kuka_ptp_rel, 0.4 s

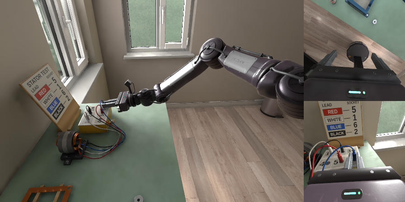R joints 50 98 -103 72 35 -8 -68, 439 -801 69, 84 -50 -20, -51 -86 0, 10. L joints 150 20 -127 97 -74 53 155, 465 120 280, 0 0 -100, 0 -100 0, 110. Torso joints 682. Base. Camera 549 -98 534, -39 -74 -56, -88 47 -1

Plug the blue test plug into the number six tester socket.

R: PTP_REL {A1 0.03, A2 0.29, A3 0.16, A4 0.25, A5 -0.19, A6 0.07, A7 -0.06}
R: GRIP(24.2)
L: PTP_REL {A1 0.07, A2 0.19, A3 0.02, A4 0.20, A5 0.01, A6 -0.07, A7 0.04}
